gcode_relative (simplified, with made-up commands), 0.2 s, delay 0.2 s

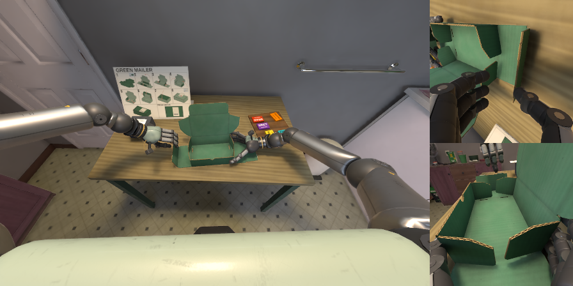R 554 -94 838, 2 96 -27, 100 -2 -1, 126, tips 0 -83 140, 23 85 139, 0 76 145, -23 71 147. L 546 196 896, 16 -59 -79, -1 80 -60, 34, tips 0 27 145, 23 -25 146, 0 -25 146, -23 -25 146. Base. Camera 128 -1 1459, 59 -2 -80, -3 -100 0

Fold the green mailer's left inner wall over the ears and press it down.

T1 G91 G1 X0.0 Y0.0 Z0.0 A0.0 B0.0 C0.0 S121.6
T1 M100 (thumb) 0.0 2.3 1.7
T1 M100 (index) 0.0 -1.3 1.0
T1 M100 (middle) 0.0 -2.0 0.8
T1 M100 (ring) 0.0 -2.3 1.2
T2 G91 G1 X-0.8 Y-5.9 Z-19.3
